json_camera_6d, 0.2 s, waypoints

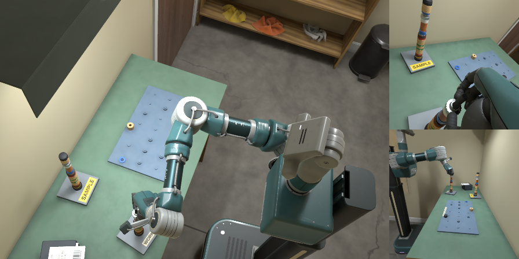R -183 265 1126, -33 54 77, -31 -83 45, 12, tips 17 28 107, 17 65 108, 6 45 63, -11 43 56, -22 42 51. Camera 1332, 10 -52 -85
{"arm": {"position": [-0.183, 0.265, 1.126], "rotation": [-0.891, 0.093, -0.444, -0.313, -0.834, 0.454], "gripper": 0.012, "thumb": [0.017, 0.028, 0.107], "index": [0.017, 0.065, 0.108], "middle": [0.006, 0.045, 0.063], "ring": [-0.011, 0.043, 0.056], "little": [-0.022, 0.042, 0.051]}}

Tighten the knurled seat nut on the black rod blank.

{"arm": {"position": [-0.184, 0.265, 1.126], "rotation": [-0.889, 0.102, -0.446, -0.323, -0.831, 0.453], "gripper": 0.000, "thumb": [0.018, 0.034, 0.104], "index": [0.018, 0.059, 0.106], "middle": [0.006, 0.045, 0.064], "ring": [-0.011, 0.043, 0.055], "little": [-0.022, 0.042, 0.051]}}
